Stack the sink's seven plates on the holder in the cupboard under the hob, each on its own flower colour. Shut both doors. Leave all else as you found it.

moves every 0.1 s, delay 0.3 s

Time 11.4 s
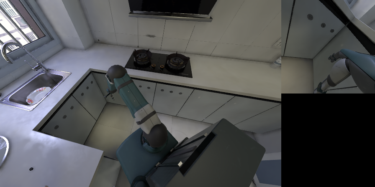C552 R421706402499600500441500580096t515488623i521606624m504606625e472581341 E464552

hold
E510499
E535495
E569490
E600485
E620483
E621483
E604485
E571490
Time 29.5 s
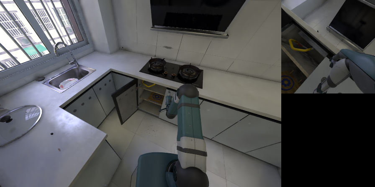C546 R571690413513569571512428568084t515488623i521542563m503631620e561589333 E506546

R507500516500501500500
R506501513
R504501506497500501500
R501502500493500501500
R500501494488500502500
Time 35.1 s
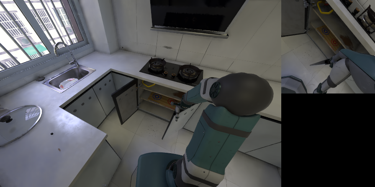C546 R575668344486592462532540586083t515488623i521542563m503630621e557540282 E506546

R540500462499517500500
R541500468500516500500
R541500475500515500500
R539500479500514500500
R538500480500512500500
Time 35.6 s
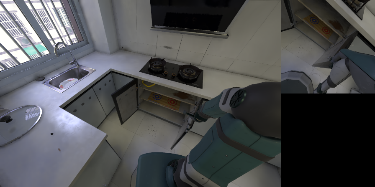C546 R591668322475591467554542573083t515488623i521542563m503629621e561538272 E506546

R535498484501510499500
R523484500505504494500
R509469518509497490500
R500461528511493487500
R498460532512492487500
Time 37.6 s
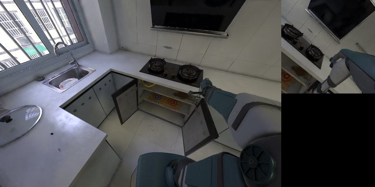C546 R598606365523587545539450577083t515488623i521542563m503629621e544535248 E506546

R499501500
hold
hold
R500501500
R500506500e500506500
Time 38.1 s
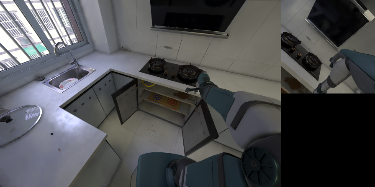C546 R596603369524583551535444575083t515488623i521542563m503629621e544535248 E506546

R500512500e500513500
R500518500e500519499
R500523500e500521501
R500527500e501522502
R500526500e501522502
R500523500e500522501
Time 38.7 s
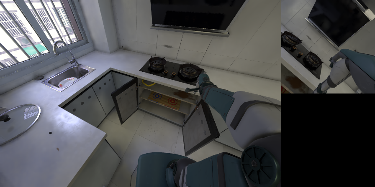C546 R596603369524583551535444575083t515488623i521542563m503629621e544536248 E506546

R500522500e500522500
R500521500e500522500
R500521500e500521500
R500520500e500521499
R500522500e500521500
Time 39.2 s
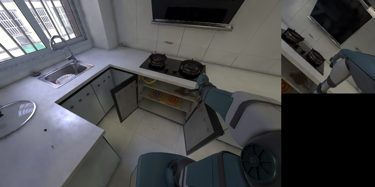C546 R596605369524583551535444575083t515488623i521542563m503629621e544536249 E506546

R500521500e500521500
R500520500e500521499
R500520500e500522499
R500522500e500522500
R500521500e500522499
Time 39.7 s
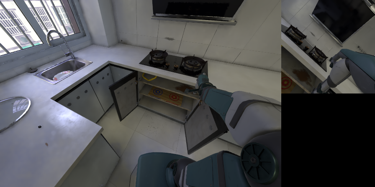C546 R596605369524583551535444575083t515488623i521542563m503629621e544536249 E506546

R500516500e499522497
R500509500e498516497
hold
hold
hold
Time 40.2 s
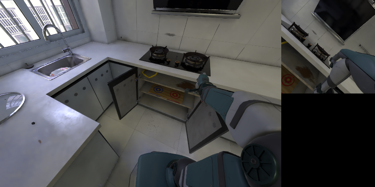C546 R596603369524583551535444575083t515488623i521542563m503629621e544536248 E506546

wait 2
Ri500499502
Ri499494520m501497501
Ri500507548m502491503
Ri502543559m503484504
Ri503561540m502484503
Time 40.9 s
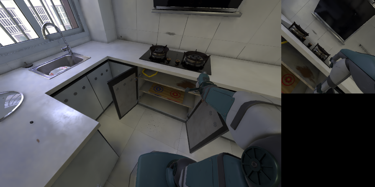C546 R596603369524583551535444575082t515488623i521541565m503629621e544535248 E506546

Ri502552513m501487501
Ri501527498
Ri501513497
hold
hold
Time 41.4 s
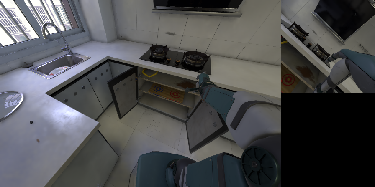C546 R596603369524583551535444575096t515488623i523597627m506609625e544535248 E506546

hold
hold
B503500503
B509500508
B517500516
B525501524
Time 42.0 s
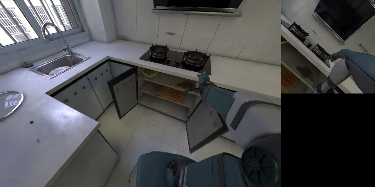C546 R596603369524583551535444575096t515488623i524606624m506607625e544535248 E506546

B533501532
B540501537
B546502542
B552502549
R499500500 B557503554
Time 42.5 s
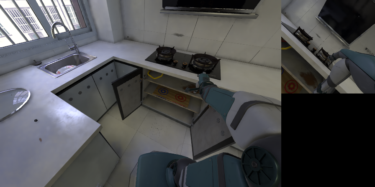C546 R596603369524583551535444575096t515488623i524606624m506607625e544535248 E506546

B562503558
B566504562
R500500501500500500500 B570504564
B573505566
B574505567
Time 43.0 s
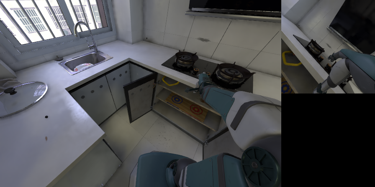C546 R596603369523583551535444575096t515488623i524606624m506607625e544535248 E506546

R499500500 B574505568
B574505567
B573505566
B571505565
B569504562
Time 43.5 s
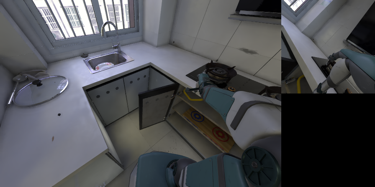C546 R595603369523583551535444575096t515488623i524606624m506607625e544535248 E506546

B565504559
B561504556
B555503552
B550503544
B544502539
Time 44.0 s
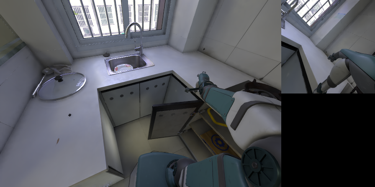C546 R595603369523583551535444575096t515488623i524606624m506607625e544535248 E506546

R500500499 B537502533
B530502526
B522501520
B515501512
R501499499
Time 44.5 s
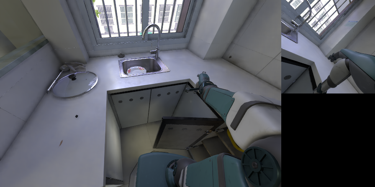C546 R596603369524583551535444575096t515488623i524606624m506607625e544535248 E506546

hold
hold
hold
R500501501
hold
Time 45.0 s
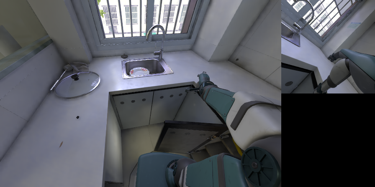C546 R596603369524583551535444575096t515488623i524606624m506607625e544535248 E506546

hold
hold
hold
R489499519498496501500t500506501i500497501m500495500 B500500500
R476498537495492502500t500517501i500488501m500487500
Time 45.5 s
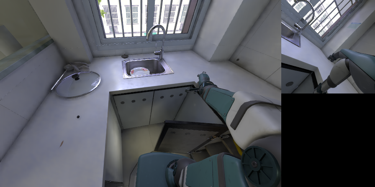C546 R596603369524583551535444575096t515488623i524606624m506607625e544535248 E506546

R469499546493490502500t500516501m500487500
R466498544494490502500t500513500i500489499m500487500
R463498543494490502500t500513500i500490500m500487501
R460498542494490502500t500507500i500488500m500488500
R458498540494490502500t500507500i500488500m500489500
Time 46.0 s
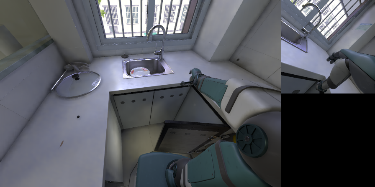C546 R585602385515587546526451583073t515505624i524592625m506593625e548535259 E506546

R457499538495491502500t500504500i500495500m501495500
R456499536495491501500i500496500m501496500
R454499534495491501500
R452498532495491501500t500509499i500494499m500495499
R451499531494491501500t500503500i500498500m500498500
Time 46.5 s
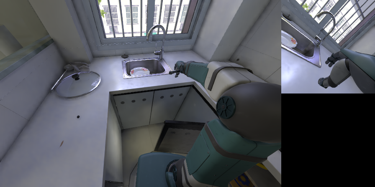C546 R564602405506592538513462591049t515515624i524579625m507579625e550537275 E506546

R451500529494491500500t500499500i500501500m500501500
R450501527494491500500
R449501525494492500500
R449503524494492500500
R449505523494492500500
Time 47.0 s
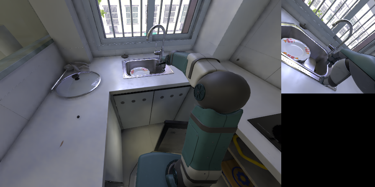C546 R540602421500596528497472596045t515517624i524577625m507577625e546543292 E506546

R449507523493493500500
R451514523491493499500
R456522523489494498500
R466529521487496498500
R476534517487497498500
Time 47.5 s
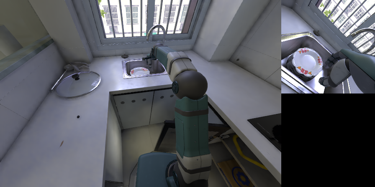C546 R514605433498599514484486598046t515516624i524577625m507578625e538556310 E506546

R487536508488498498500
R495534499490499498500
R499520496494500499500
R500507498
hold
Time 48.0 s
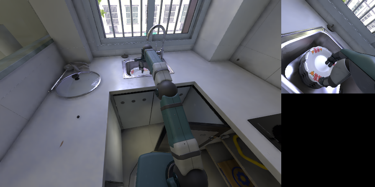C546 R504623438502600491479509597046t515516624i524577625m507578625e531583329 E506546

hold
R501508498499500500500
R502517495
R502519495498500499500
R502516496
R501515498
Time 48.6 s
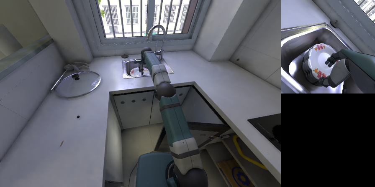C546 R504627437502599488479512597046t515516624i524577625m507578625e531582329 E506546

R500513499499500500500
R500512500
R500512501499500500500
R500506500
R500504500499500500500
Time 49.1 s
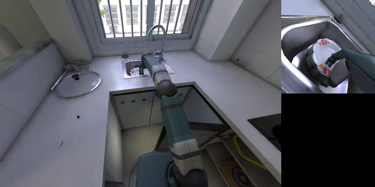C546 R504635435503599486479515597046t515516624i524577625m507578625e531581329 E506546

hold
Rm499499501
Rt500505500i500495500m499501501
R500502499m500501501
Ri500495500
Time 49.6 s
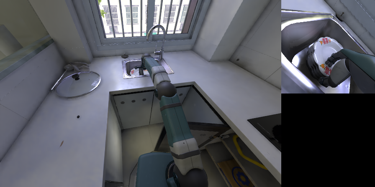C546 R504637435503599486479515597046t515516624i524577625m507578625e531582329 E506546

Rt500504500i500501500
Rt500504500
hold
Rt500503500
Rt500503500
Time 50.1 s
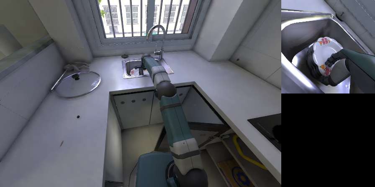C546 R504638435503599485479515597040t515522624i524575625m507579626e531582329 E506546

Rt500503500
Rt500501499i500499500m500498499
Rt500505499i500497500m500496499
hold
Rt500505499i500497500
Rt500506499i500497500m500497500
R500499500t500507499
R500495502501500500500t500508498i500496499m500496499
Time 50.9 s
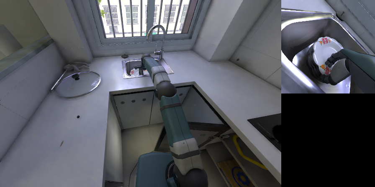C546 R504638435503599485479515597035t516526624i524574625m507576625e531582329 E506546

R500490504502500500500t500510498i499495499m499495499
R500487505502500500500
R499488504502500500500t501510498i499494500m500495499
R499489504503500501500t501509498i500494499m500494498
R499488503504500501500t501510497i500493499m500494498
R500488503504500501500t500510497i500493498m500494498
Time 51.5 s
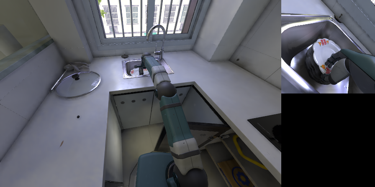C546 R504634437503599487479513597028t515530623i523572625m506574625e531583329 E506546

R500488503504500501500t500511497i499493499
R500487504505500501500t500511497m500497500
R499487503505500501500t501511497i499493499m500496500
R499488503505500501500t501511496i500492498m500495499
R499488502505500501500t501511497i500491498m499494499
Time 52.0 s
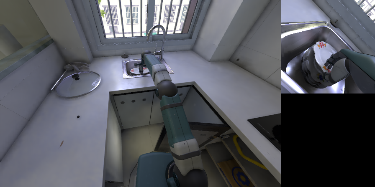C546 R504628439501600495479505598017t516536622i523567625m506567623e531578327 E506546

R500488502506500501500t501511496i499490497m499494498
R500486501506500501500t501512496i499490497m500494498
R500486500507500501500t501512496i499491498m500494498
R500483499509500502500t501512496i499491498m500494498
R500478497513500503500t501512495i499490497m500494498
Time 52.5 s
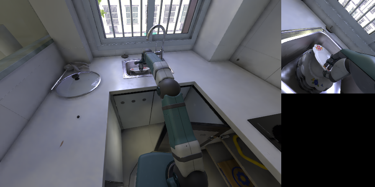C546 R503622441499600505479495598007t516541621i523563624m506564623e532572323 E506546

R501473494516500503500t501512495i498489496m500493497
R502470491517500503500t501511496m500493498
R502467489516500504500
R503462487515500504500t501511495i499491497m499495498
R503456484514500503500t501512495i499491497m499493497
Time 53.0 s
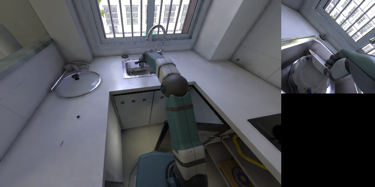C546 R503611440494596527480472594000t516545621i523560624m506559622e535558312 E506546

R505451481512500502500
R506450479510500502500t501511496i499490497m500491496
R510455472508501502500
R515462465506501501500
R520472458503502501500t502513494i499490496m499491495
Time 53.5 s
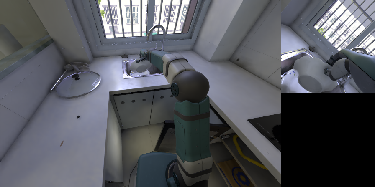C546 R505589433490586550482449584000t515546621i523559624m506559623e538546296 E506546

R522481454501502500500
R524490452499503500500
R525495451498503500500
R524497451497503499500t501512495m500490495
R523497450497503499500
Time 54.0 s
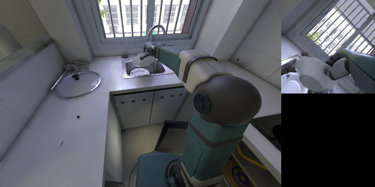C546 R514573413490582557485442580000t515546621i523558624m506559624e544537272 E506546

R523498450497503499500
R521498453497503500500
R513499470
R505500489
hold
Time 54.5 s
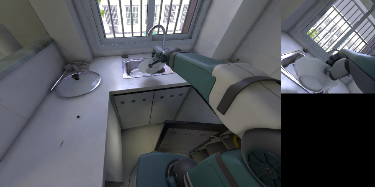C546 R526572387493584555489445583000t515545621i523558624m507559624e548535246 E506546

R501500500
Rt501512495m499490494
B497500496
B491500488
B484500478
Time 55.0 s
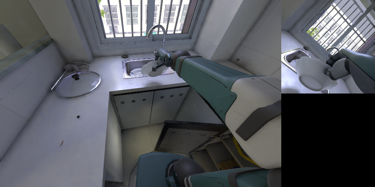C546 R528572382494584553490446584000t515545621i523558624m507559624e548536243 E506546

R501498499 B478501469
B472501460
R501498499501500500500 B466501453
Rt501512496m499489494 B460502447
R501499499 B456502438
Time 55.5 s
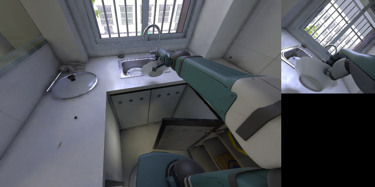C546 R528572382494585553490447584000t515545622i523558624m507559623e548536241 E506546

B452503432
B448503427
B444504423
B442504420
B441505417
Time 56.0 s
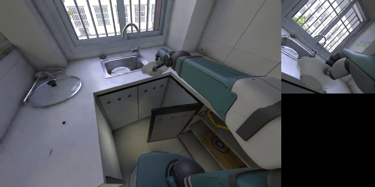C546 R528573382494584553490446584000t515545622i523558624m507558623e548536240 E506546

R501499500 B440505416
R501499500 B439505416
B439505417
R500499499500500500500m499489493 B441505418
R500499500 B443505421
